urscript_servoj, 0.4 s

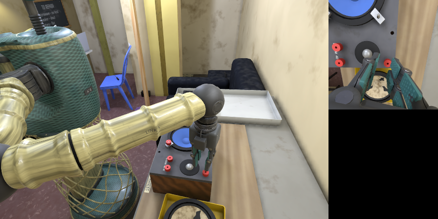R joints 96 45 86 92 -85 -90 -32, 812 -243 1063, -1 0 -100, 98 -19 -1, 27. Torso joints 709. Base. Camera 854 -664 1551, -30 78 -56, 95 31 -8
servoj([1.6735, 0.7939, 1.4966, 1.6118, -1.4883, -1.5743, -0.5620])
rq_move(193)
set_torso([0.709])
set_base([0.000, 0.000, 0.0000])

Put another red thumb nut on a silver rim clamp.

servoj([1.6578, 0.7875, 1.4885, 1.5814, -1.5070, -1.5585, -0.8603])
